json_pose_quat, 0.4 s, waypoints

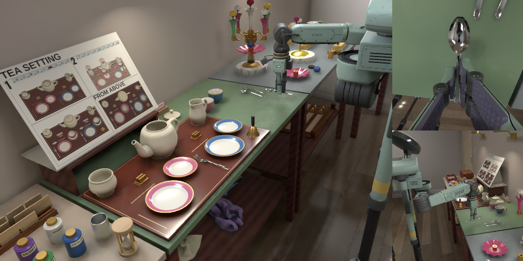R 552 -237 55, 0 -1 -100, 8 -100 1, 5. Base. Camera 120 1090 643, 49 -72 -49, -85 -51 -9
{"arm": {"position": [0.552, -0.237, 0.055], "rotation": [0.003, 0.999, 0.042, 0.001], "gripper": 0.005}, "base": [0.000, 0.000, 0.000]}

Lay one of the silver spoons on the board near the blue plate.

{"arm": {"position": [0.591, -0.101, 0.070], "rotation": [0.000, 0.966, 0.260, 0.000], "gripper": 0.000}}
